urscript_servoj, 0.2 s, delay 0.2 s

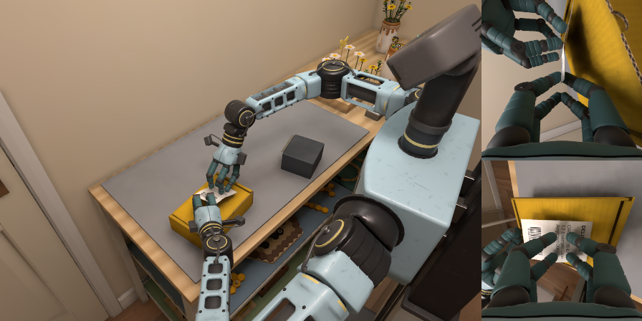R joints 84 22 -93 88 -83 60 -26, 483 61 113, 0 47 -88, -2 -88 -47, 12, tips 18 -15 131, 19 14 131, -19 14 131, -19 -14 131. L joints 32 74 -66 127 -29 -14 86, 484 141 121, 74 -61 -29, -16 26 -95, 0, tips 19 4 130, 19 -6 130, -19 -5 130, -19 4 130. Torso joints 677. Base. Camera 53 577 846, 41 -60 -69, -82 -57 0
servoj([1.4713, 0.3753, -1.6170, 1.5337, -1.4497, 1.0406, -0.4558]) # right
rq_move(227) # right
set_thumb([0.018, -0.015, 0.131]) # right
set_index([0.019, 0.014, 0.131]) # right
set_middle([-0.019, 0.014, 0.131]) # right
set_ring([-0.019, -0.014, 0.131]) # right
servoj([0.5597, 1.2977, -1.1577, 2.2221, -0.5140, -0.2525, 1.4996]) # left
rq_move(255) # left
set_thumb([0.019, 0.004, 0.130]) # left
set_index([0.019, -0.006, 0.130]) # left
set_middle([-0.019, -0.005, 0.130]) # left
set_ring([-0.019, 0.004, 0.130]) # left
set_torso([0.677])
set_base([0.000, 0.000, 0.0000])

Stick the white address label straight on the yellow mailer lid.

servoj([1.4337, 0.3606, -1.6381, 1.5113, -1.4791, 1.0018, -0.4656]) # right
rq_move(226) # right
set_thumb([0.018, -0.014, 0.131]) # right
set_middle([-0.019, 0.015, 0.131]) # right
set_ring([-0.019, -0.015, 0.131]) # right
servoj([0.5592, 1.2956, -1.1582, 2.2193, -0.5147, -0.2524, 1.4994]) # left
set_thumb([0.019, 0.001, 0.128]) # left
set_index([0.019, 0.000, 0.127]) # left
set_middle([-0.019, 0.000, 0.127]) # left
set_ring([-0.019, -0.002, 0.127]) # left
set_base([0.000, 0.000, 0.0003])
